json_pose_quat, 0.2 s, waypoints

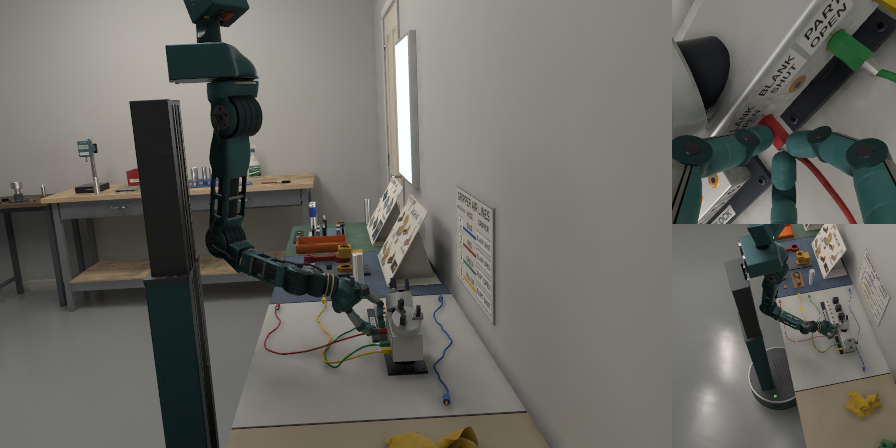R 393 -121 71, 58 -5 -81, -81 -7 -58, 9, tips 0 -18 152, 10 6 149, -8 5 148. Base. Camera 157 -1512 646, 11 97 -20, 99 -12 -6
{"arm": {"position": [0.393, -0.121, 0.071], "rotation": [0.190, -0.691, 0.654, -0.241], "gripper": 0.009, "thumb": [0.000, -0.018, 0.152], "index": [0.010, 0.006, 0.149], "middle": [-0.008, 0.005, 0.148]}, "base": [0.000, 0.000, 0.000]}

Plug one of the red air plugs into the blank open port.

{"arm": {"position": [0.391, -0.120, 0.071], "rotation": [0.189, -0.692, 0.654, -0.240], "gripper": 0.014, "thumb": [0.000, -0.018, 0.153], "index": [0.015, 0.009, 0.153], "middle": [-0.015, 0.009, 0.153]}}
